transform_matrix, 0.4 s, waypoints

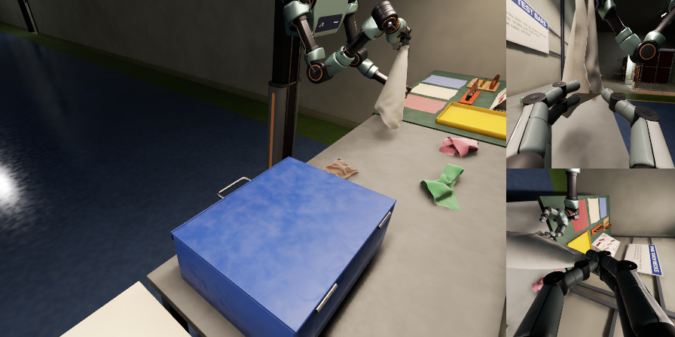R 497 -38 1246, 12 88 -47, 10 46 88, 0, tips 0 2 142, 12 1 146, -12 4 148. L 472 90 1002, 8 -97 23, -100 -8 0, 31, tips 0 25 145, 12 -23 146, -12 -24 146. Base. Camera 896 -1427 1458, -56 63 -54, 75 66 0
right matrix: -0.987 0.105 0.118 0.497 0.153 0.458 0.876 -0.038 0.038 0.883 -0.468 1.246; gripper: 0.000; thumb: 0.000 0.002 0.142; index: 0.012 0.001 0.146; middle: -0.012 0.004 0.148
left matrix: -0.018 -0.996 0.082 0.472 0.227 -0.084 -0.970 0.090 0.974 0.001 0.228 1.002; gripper: 0.031; thumb: 0.000 0.025 0.145; index: 0.012 -0.023 0.146; middle: -0.012 -0.024 0.146
base: 0.000 0.000 0.000

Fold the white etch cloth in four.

right thumb: 0.000 0.025 0.126; index: 0.012 -0.021 0.132; middle: -0.012 -0.023 0.131
left matrix: -0.018 -0.996 0.082 0.475 0.226 -0.084 -0.970 0.060 0.974 0.001 0.227 1.008; gripper: 0.023; thumb: 0.000 0.022 0.146; index: 0.012 -0.020 0.146; middle: -0.012 -0.020 0.146
